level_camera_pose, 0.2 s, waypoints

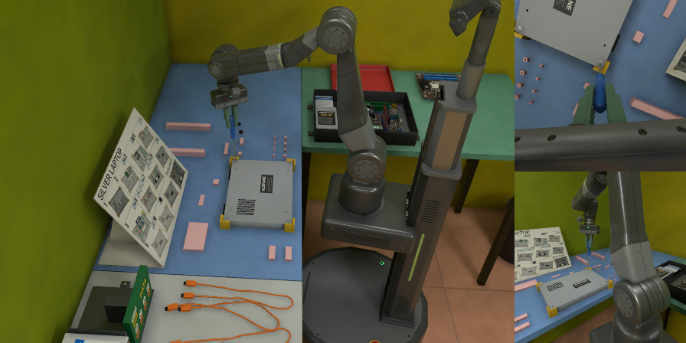R -80 981 1400, 6 99 -14, -91 0 -42, 13. Base. Camera 1151, 0 65 76, 100 0 0
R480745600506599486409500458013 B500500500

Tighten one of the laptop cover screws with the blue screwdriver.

R480746600506599487400507504004
